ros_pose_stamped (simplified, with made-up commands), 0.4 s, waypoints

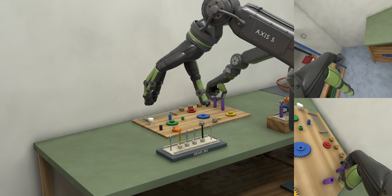R 479 -655 890, 6 -2 -100, 98 -17 6, 2, tips 18 33 106, 19 57 108, 6 43 72, -10 40 64, -21 40 58. L 312 474 1225, 0 0 -100, -100 0 0, 96, tips 15 12 123, 21 -106 124, 4 -106 125, -13 -107 122, -28 -104 102. Base. Camera 6 1472 1517, 34 -90 -26, -94 -34 -6
right_pose: {position: {x: 0.4793, y: -0.6547, z: 0.8898}, orientation: {x: 0.764, y: 0.644, z: 0.017, w: 0.025}}
right_gripper: {position: 0.0022}
right_thumb: {thumb_x: 0.0178, thumb_y: 0.0331, thumb_z: 0.1061}
right_index: {index_x: 0.0187, index_y: 0.0571, index_z: 0.1075}
right_middle: {middle_x: 0.0062, middle_y: 0.0434, middle_z: 0.0720}
right_ring: {ring_x: -0.0100, ring_y: 0.0404, ring_z: 0.0644}
right_little: {little_x: -0.0211, little_y: 0.0395, little_z: 0.0578}
left_pose: {position: {x: 0.3120, y: 0.4737, z: 1.2246}, orientation: {x: 0.707, y: -0.707, z: 0.000, w: 0.000}}
left_gripper: {position: 0.0960}
left_thumb: {thumb_x: 0.0150, thumb_y: 0.0120, thumb_z: 0.1231}
left_index: {index_x: 0.0211, index_y: -0.1056, index_z: 0.1242}
left_middle: {middle_x: 0.0040, middle_y: -0.1062, middle_z: 0.1253}
left_ring: {ring_x: -0.0126, ring_y: -0.1069, ring_z: 0.1215}
left_little: {little_x: -0.0282, little_y: -0.1044, little_z: 0.1022}
base: {forward: 0.0000, left: 0.0000, turn_left: 0.000}

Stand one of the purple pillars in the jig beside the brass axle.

right_pose: {position: {x: 0.4801, y: -0.6461, z: 0.9387}, orientation: {x: 0.764, y: 0.644, z: 0.017, w: 0.025}}
right_gripper: {position: 0.0000}
right_thumb: {thumb_x: 0.0178, thumb_y: 0.0361, thumb_z: 0.1051}
right_index: {index_x: 0.0195, index_y: 0.0530, index_z: 0.1057}
right_middle: {middle_x: 0.0063, middle_y: 0.0434, middle_z: 0.0677}
right_ring: {ring_x: -0.0100, ring_y: 0.0404, ring_z: 0.0614}
right_little: {little_x: -0.0209, little_y: 0.0399, little_z: 0.0544}
left_pose: {position: {x: 0.3118, y: 0.4737, z: 1.2247}, orientation: {x: 0.707, y: -0.707, z: 0.000, w: 0.000}}
base: {forward: 0.0000, left: -0.0001, turn_left: 0.000}
